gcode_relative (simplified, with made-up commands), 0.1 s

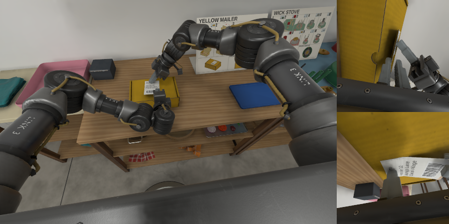R 660 1 93, 5 58 -81, -100 1 -5, 0. L 568 -23 99, 96 2 -29, 29 -2 96, 10. Base. Head -8 55. Camera 121 -11 570, 57 -8 -82, -14 -99 0

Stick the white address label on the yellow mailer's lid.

T1 G91 G1 X0.0 Y0.0 Z0.0 A0.0 B0.0 C0.0 S0.2
T2 G91 G1 X-8.0 Y4.7 Z3.4 A-0.8 B0.0 C-2.2 S10.0
